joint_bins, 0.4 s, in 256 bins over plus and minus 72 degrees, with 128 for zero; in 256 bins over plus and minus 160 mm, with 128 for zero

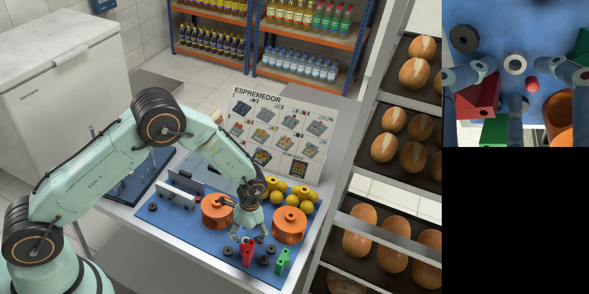R joints 38 43 96 9 35 -18, 396 -332 57, 0 0 -100, 89 -46 0, 48, tips 0 -32 146, 28 16 146, -28 16 146. Torso joints 273. Base. Camera -236 -592 1022, 65 37 -66, 50 -87 1

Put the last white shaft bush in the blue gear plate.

127 134 127 129 123 127 61 128 135 126 120 124 126 135 124 126 128 128 128 128
